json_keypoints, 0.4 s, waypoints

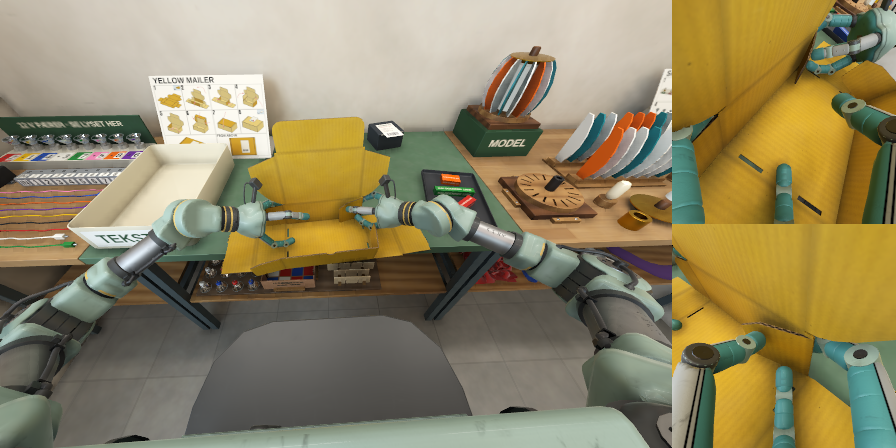R 576 -94 868, 58 69 -44, 45 -72 -53, 37, tips 0 -29 148, 23 14 147, -21 12 147. L 529 87 881, 35 -81 -46, -42 -58 70, 100, tips 0 58 147, 51 -30 146, -49 -28 146. Base. Camera 103 -5 1329, 67 -4 -74, -6 -100 0
{"right": {"points": [506.1, -176.2, 921.0, 562.8, -73.3, 883.3, 588.5, -114.5, 852.9], "thumb": [0.0, -28.6, 147.6], "index": [23.1, 13.8, 147.2], "middle": [-21.0, 12.4, 146.6]}, "left": {"points": [486.2, 184.2, 936.3, 503.5, 51.9, 922.6, 553.7, 121.2, 839.0], "thumb": [0.0, 57.7, 146.6], "index": [50.8, -29.5, 146.4], "middle": [-49.2, -28.5, 146.3]}, "base": [0.0, 0.0, 0.000]}

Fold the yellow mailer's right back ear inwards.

{"right": {"points": [507.4, -191.3, 920.6, 560.7, -83.0, 886.9, 593.2, -135.1, 848.5], "thumb": [0.0, -39.2, 146.9], "index": [31.0, 17.7, 146.1], "middle": [-31.0, 17.9, 146.6]}, "left": {"points": [483.7, 184.8, 925.5, 495.6, 45.6, 918.4, 557.4, 130.2, 819.8], "index": [49.0, -25.3, 146.5], "middle": [-80.8, -58.2, 132.5]}}
